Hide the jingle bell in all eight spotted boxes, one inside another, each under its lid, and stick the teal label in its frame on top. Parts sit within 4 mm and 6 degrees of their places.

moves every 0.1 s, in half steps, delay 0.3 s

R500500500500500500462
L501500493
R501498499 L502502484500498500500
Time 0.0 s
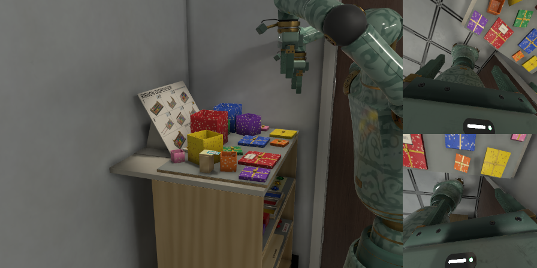C516 R599567625500600499509501600110e671495626 L565538526500600500508500600110e582501459

R501498499 L502506467500494500500
L500512449500492500500
L501516429500488500500
L501520412500486500500
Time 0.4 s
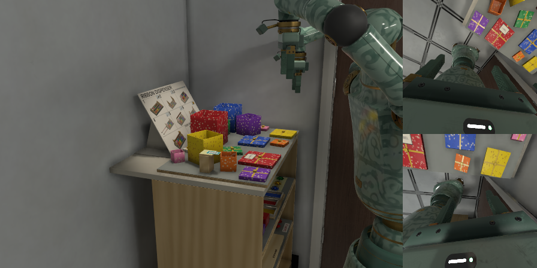C516 R599567625500600499509501600072e671495626 L565538524500600499507501600110e582501457

L501520401500484500500
L501522395500484500500
L501522395499484499500
L501524395499484499500
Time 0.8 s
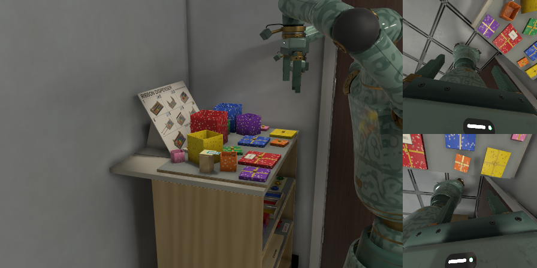C516 R599567625500600499509501600072e671495626 L565542511500600500499500600110e582504443

L501524395497484500500
L499524394499482501500
L501522395500482500500
L501522395499484499500
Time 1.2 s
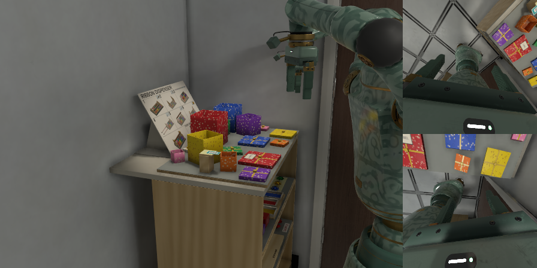C516 R599567625500600499509501600072e671495626 L565547489500600500488500599110e587510423

L501522395497484500500
L501522395497484500500
L501522395497482500500
L499522397499482499500
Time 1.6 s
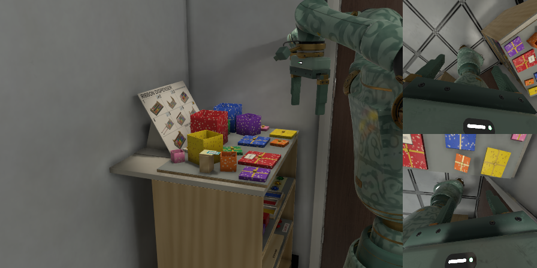C516 R599567625500600499509501600072e671495626 L566553464500600500474500597110e597518405

L501520407500486500500
L501516421499488501500
L500512443497490500500
L500506463
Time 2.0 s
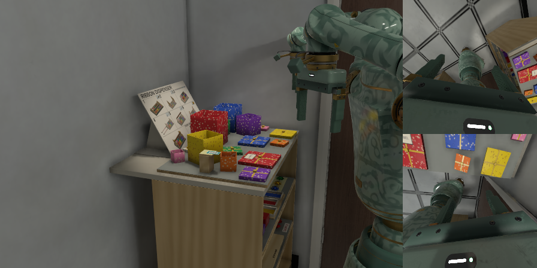C516 R599567625500600499509501600072e671495626 L566557445500600500464500593110e609527393

L500502480
L500500492499498501500
hold
hold
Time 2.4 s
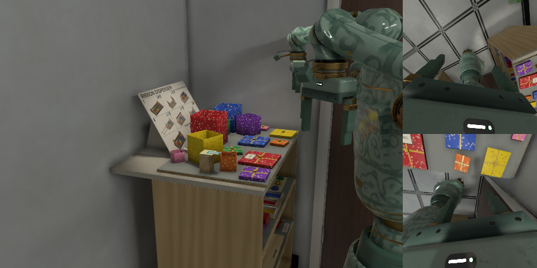C516 R599567625500600499509501600072e671495626 L566560432500600500458500591110e615534389

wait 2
B501500501
B505500505
B511500509
B516500514
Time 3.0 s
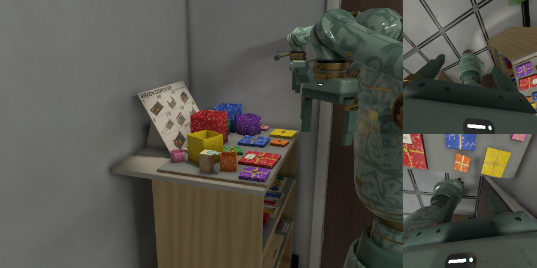C516 R599567625500600499509501600072e671495626 L566560432500600500457500590110e615534388

B520501517
B523501521
B527501524
B529501526
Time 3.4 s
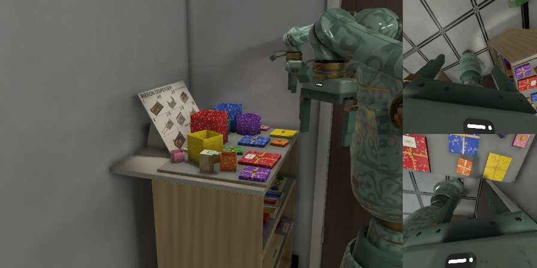C516 R593567624500600499507501600072e664495626 L564560430500600499455500589110e615534387

B530501526
B529501526
B528501525
B526500523
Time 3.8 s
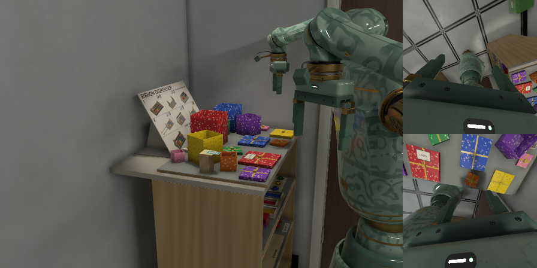C516 R578567619500600499501501600072e646495626 L560560424500600499450500586110e613534384

B524500521
B520500518
B516501514
B510501509
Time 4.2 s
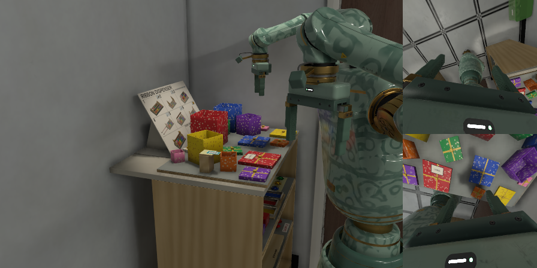C516 R556567612500600499493501600072e626495625 L555560416500600500443500582110e611534381

B505500504
hold
hold
hold
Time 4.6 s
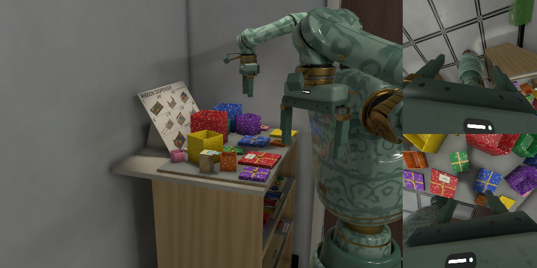C516 R545567607500600499488501599072e615495623 L552561411500600500439500579110e610534379

hold
R500496500 L500496500
R503486501e502490503 L503484501e500492500
R506470501e504474507 L506468501e503476501
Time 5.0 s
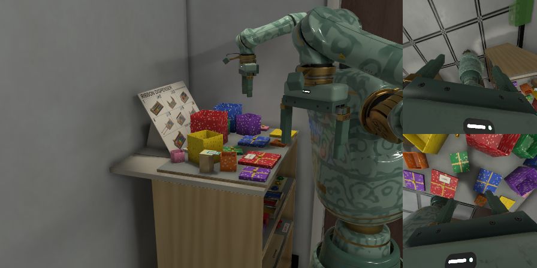C516 R545567608500600499488501599072e614495623 L552560412500600499439500579110e610534379

R506454501e505460508 L506454501501500502500e504462502
R503444501501500502500e503456505 L503444501e503452505
R500448500e500458504 L500450500e500452504
R498456501e499458506 L500456500e502456503
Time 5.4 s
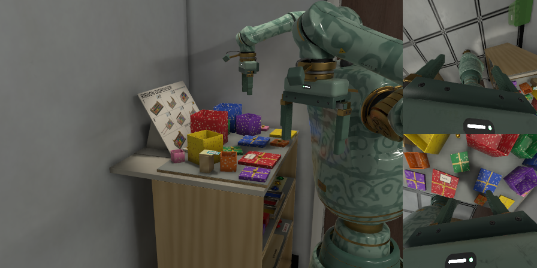C516 R545564608500600499488501599072e615493624 L552557412500600499439500579110e610532379

R498460501e497458507 L500460500e502456503
R500460500e494458506 L500460500e502454503
R499466498499500498500e492460510 L498466501e502458503
R497482499e489472509 L497482499499500498500e501472502
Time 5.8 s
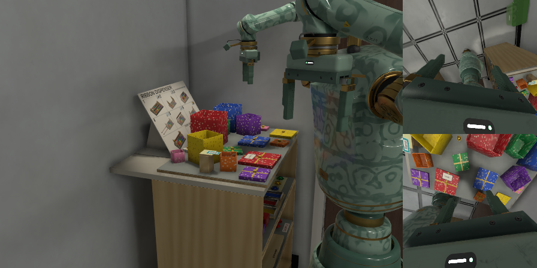C516 R545553608500600500488500599072e615483625 L552546412499600500439500579110e610522380

Re494488506 L497496499
hold
hold
hold
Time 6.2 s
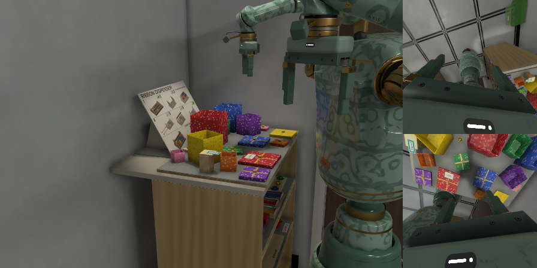C516 R545546608500600499488501599072e613475627 L552540412500600499439500579110e611513381

hold
hold
R498496508499502503500
R496492519499506506500
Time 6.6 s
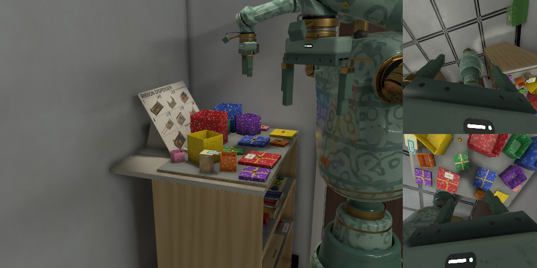C516 R545547608500600499488501599072e613475627 L552540412500600499439501579110e611513381

R494488532497508507500e520516516
R495486544496512509500e524524523
R494484558494514513500e532532527
R496484571492518514500e535538530
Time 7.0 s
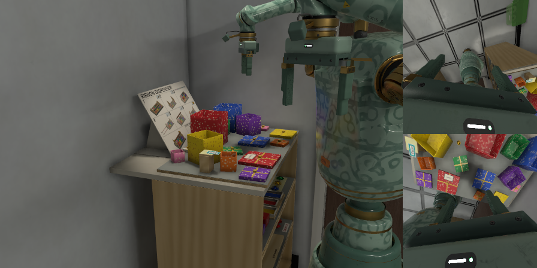C516 R544545610498600498491501600072e615476627 L552540412500600499439501579110e611513381

R499488581492520514500e536546534
R502494589491522515500e537554536
R505504597490522514500e534564538
R508516602489524512500e529572538
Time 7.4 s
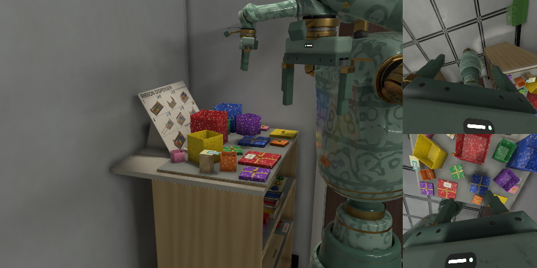C516 R543542623488599494502506600072e621482633 L552540412500600499439500579110e611513381

R510530601488524510500e522580538
R510544598488522508500e514584536
R509556592486520504500e503588534
R505566582487518501500e492588531
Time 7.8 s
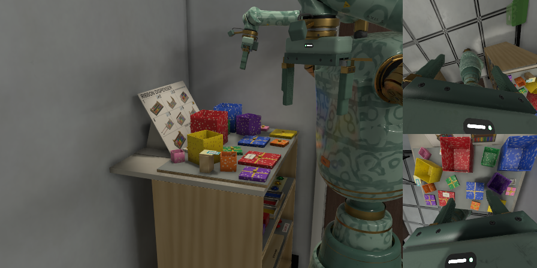C516 R544544644477597489517516597072e628496641 L552540412500600499439500579110e611513381

R499576572489514498500e482588528
R492582562491512494500e466578524
R485582550493508493500e460574519
R479576542495506492500e450564515
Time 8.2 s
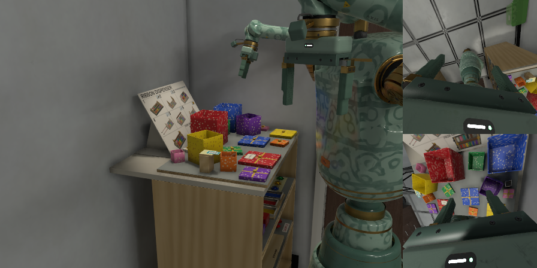C516 R545557662473594482530526592072e629514648 L552540412500600499439500579110e611513381

R475568535498504489500e441552512
R472558530503502486500e440542507
R471544528506500487500e438530504 Le500498500
R471528528509498487500e439516501
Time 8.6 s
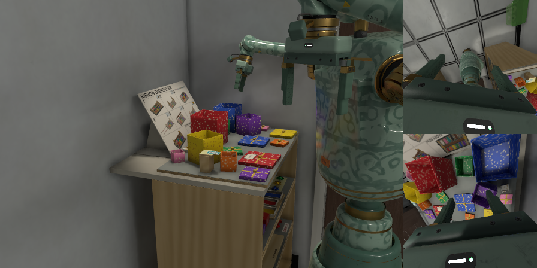C516 R541573672477595478536529589072e621530653 L552540412500600499439501579110e611513381

R475518528510500486500e442508499 Le497504499
R478508528513500487500e446500494
R481494529514500489500e454490494
R489488528514500489500e462488493
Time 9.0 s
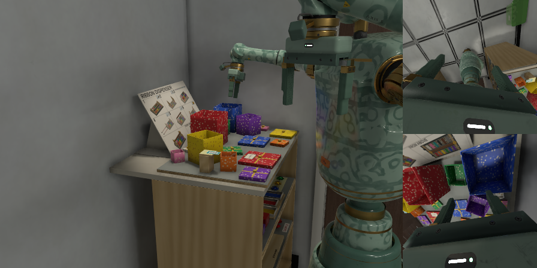C516 R535582678487597482538522590072e608536654 L552540412500600499439501579110e610513381

R492482529513502491500e468486494
R496480527513502491500
R499480524512502492500
R500480519508502495500
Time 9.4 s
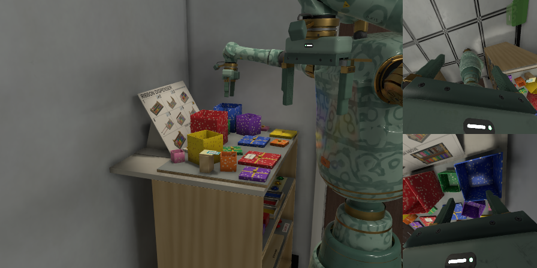C516 R532580684495599491540510591072e598535653 L552540412500600499439501579110e610514381

R500484514507502496500
R501490509
R500496504
R501498502
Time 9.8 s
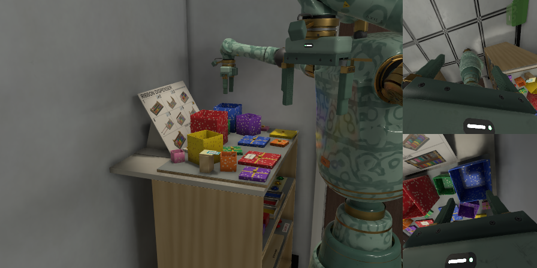C516 R531576689499600498541502591072e593533652 L552540412500600499439501579110e610514381

hold
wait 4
R503496501
hold
R503498501
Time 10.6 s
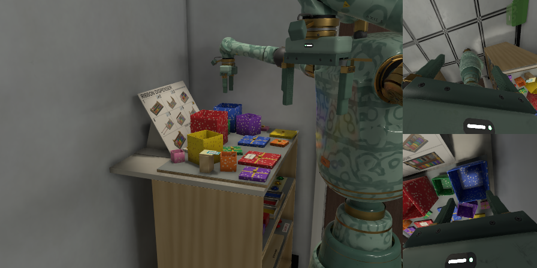C516 R531576690500600499542500591072e591532651 L552540412500600499439501579110e610514381

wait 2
E497500
E480503
E453507
E431510
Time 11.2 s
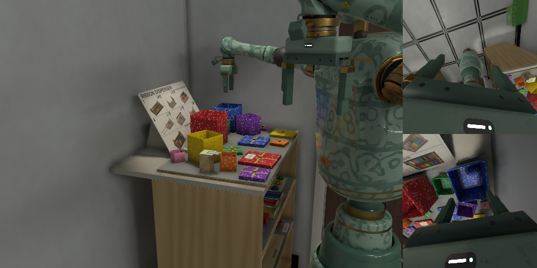C516 R531575690500600499542501591072e592532651 L552540412500600499439501579110e610514381

E428510
E448507
hold
hold
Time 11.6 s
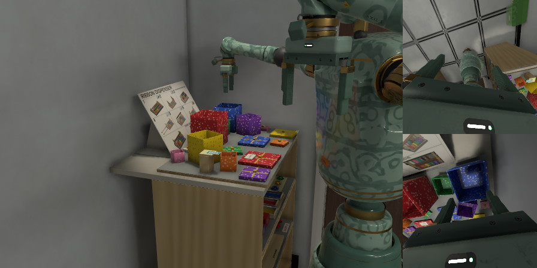C516 R531575690500600499542500591072e592532651 L552540412500600499439501579110e610514381

hold
hold
hold
hold
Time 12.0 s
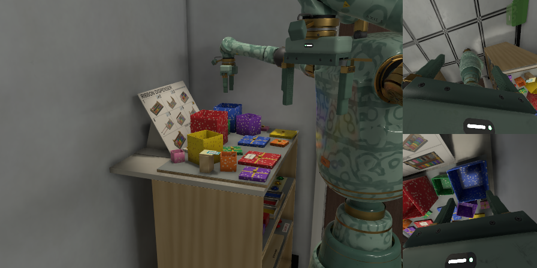C516 R531575690500600499542500591072e592532651 L552540412500600499439501579110e610514381

R500508500
R500522500
R499538502502500501500
R498548503
R499552502
R499552502
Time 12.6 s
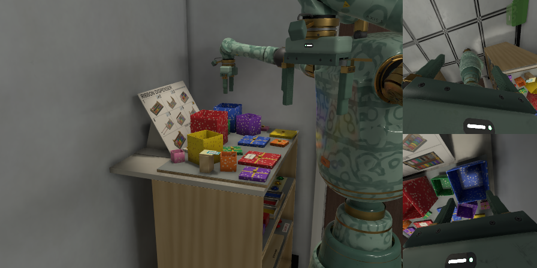C516 R531577690500600499542500591072e592532652 L552540412500600499439501579110e610514381

R499552502
R499550502
R500538500
R500524500502502501520
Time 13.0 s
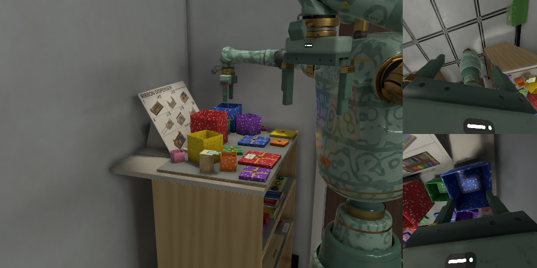C516 R531588691500600500541500591072e593534652 L552540412500600499439501579110e610514381

R500512500
R502504501500500500500
hold
hold
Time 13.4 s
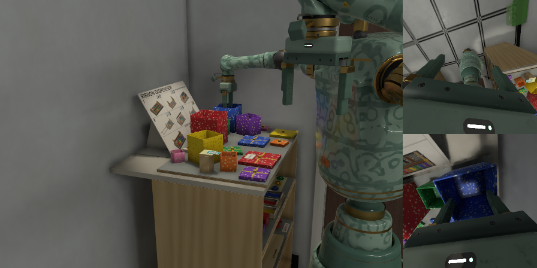C516 R531597691500600500542500591089e592535652 L552540412500600499439501579110e610514381

hold
R501494498
R501480498
R500456500
R500434500
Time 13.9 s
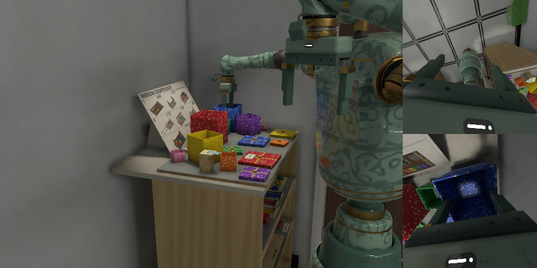C516 R531597691500600500542500591089e592535652 L552540412500600499439501579110e610514381

R501416498
R501406498
R498414493
R494428485
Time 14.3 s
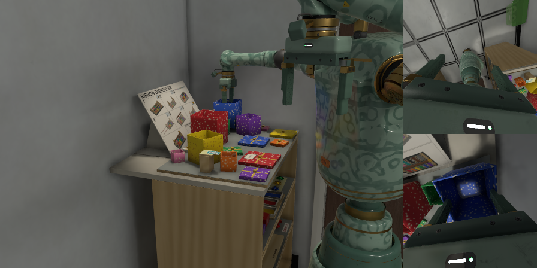C516 R531589691500600500542500591089e592534652 L552540412500600499439501579110e610514381

R483440466
R473446445
R465448428
R460446419
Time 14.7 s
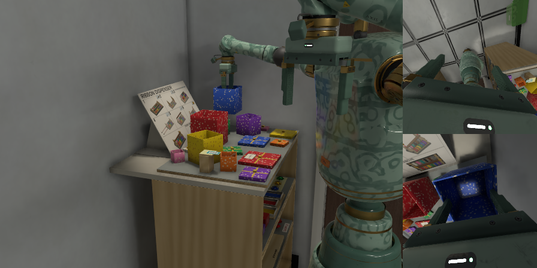C516 R530572689500600500542500591089e591531651 L552540412500600499439501579110e610514381

R458448412
R456452408e473474489 Le500502500
R454464407500502500500
R452474403
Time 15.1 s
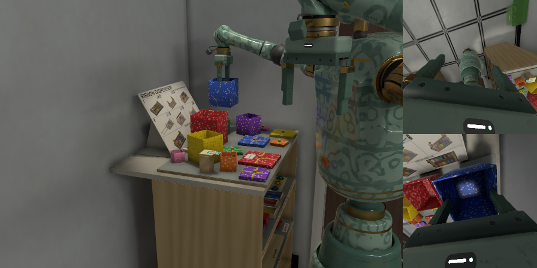C516 R523560675500600501542500591089e588529650 L552540412500600499439501579110e610514381

R452486400
R453492401
R457500409
R461504420
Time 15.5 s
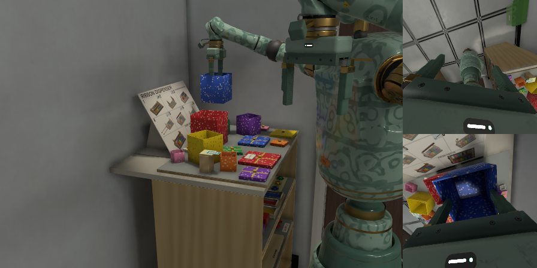C516 R514553656500600501543499590089e581524648 L552540412500600499439501579110e610514381

R471512441
R481520459
R492524481
R498522493
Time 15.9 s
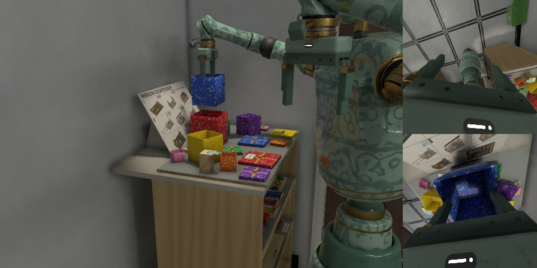C516 R504552637500600501543499590089e573521643 L552540412500600499439501579110e610514381

R501512498
hold
hold
hold
